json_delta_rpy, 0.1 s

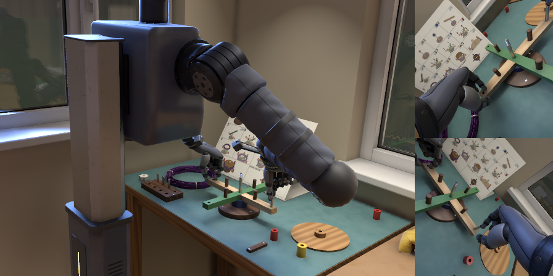R 395 -119 117, 5 2 -100, 91 41 5, 7, tips 15 31 124, 15 62 126, 6 43 74, -10 40 66, -21 40 59. L 394 157 80, 2 -1 -100, -95 30 -3, 8, tips 15 -30 124, 15 -62 125, 7 -44 74, -10 -40 66, -22 -39 60. Base. Camera -588 -953 658, 63 73 -28, 76 -64 4

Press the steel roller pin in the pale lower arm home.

{"right": {"grip": 0.11, "index": {"index_x": 0.4, "index_y": 1.8, "index_z": -0.4}}, "left": {"grip": 0.13}}
